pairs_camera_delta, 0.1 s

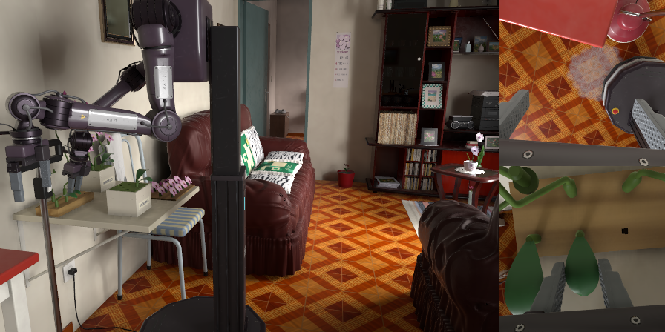R -698 97 1568, -26 93 27, 22 -22 95, 34. L -545 59 996, 0 97 23, 4 -23 97, 110. Base. Camera 542, 0 -97 -23

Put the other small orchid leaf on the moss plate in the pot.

R: position x=+0 y=-13 z=-3 grip=-3 | L: position x=+0 y=+0 z=+0 rotation rx=-0.1 ry=+0.0 rz=+0.1 | base forward=+0 left=+0 turn_left=+0.0
